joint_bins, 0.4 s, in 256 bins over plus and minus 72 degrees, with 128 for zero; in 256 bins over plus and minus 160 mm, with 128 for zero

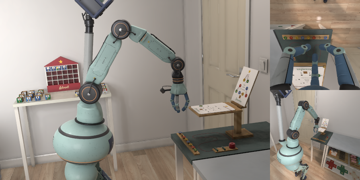R joints 2 17 107 0 48 -72, 449 -18 984, 0 0 -100, 35 94 0, 28, tips 0 -22 146, 19 11 147, -19 11 147. Torso joints 269. Base. Camera 228 -1695 1517, -1 97 -24, 100 -1 -7

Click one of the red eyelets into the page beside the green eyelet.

129 144 133 128 107 127 49 128 128 128 128 128 128 128 128 128 128 128 128 128
